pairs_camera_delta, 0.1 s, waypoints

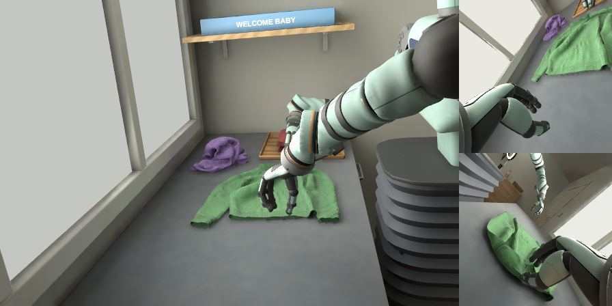R 206 4 1339, -8 99 -6, -41 -9 -91, 21, tips 13 23 104, 18 56 105, 4 56 105. L 105 112 847, 9 94 32, 75 15 -64, 26, tips 13 -20 104, 18 -58 105, 4 -58 105. Base. Camera 1290, -9 -94 -32

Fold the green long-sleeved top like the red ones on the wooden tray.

R: position x=+0 y=-10 z=-2 rotation rx=+4.7 ry=+1.2 rz=-1.7 grip=+1 thumb thumb_x=+0 thumb_y=-1 thumb_z=+1 index index_x=+0 index_y=+0 index_z=+0 middle middle_x=+0 middle_y=+0 middle_z=+1 | L: position x=+0 y=+0 z=+0 rotation rx=-0.1 ry=-0.3 rz=-0.1 grip=-1 thumb thumb_x=+0 thumb_y=+0 thumb_z=+0 index index_x=+0 index_y=+1 index_z=+0 middle middle_x=+0 middle_y=+0 middle_z=+0 | base forward=+0 left=+0 turn_left=+0.0
